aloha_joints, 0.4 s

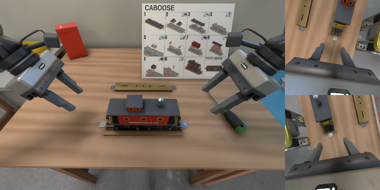R joints 51 65 -34 127 -77 93 -29, 339 -194 130, 2 44 -90, 100 -4 0, 70. L joints 98 73 -89 126 -68 74 -37, 343 194 127, 1 -44 -90, -100 -2 0, 54. Torso joints 456. Base. Head 0 48. Camera 119 0 387, 67 0 -74, 0 -100 0
[1.712, 1.282, -1.557, 2.203, -1.185, 1.300, -0.645, 0.49, 0.893, 1.128, -0.596, 2.224, -1.349, 1.618, -0.514, 0.63, 0.456, 0.000, 0.000, 0.000, -0.002, 0.837]

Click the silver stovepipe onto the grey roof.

[1.712, 1.281, -1.557, 2.202, -1.186, 1.301, -0.644, 0.49, 0.874, 1.154, -0.587, 2.218, -1.343, 1.609, -0.544, 0.63, 0.456, 0.000, 0.000, 0.000, -0.002, 0.837]
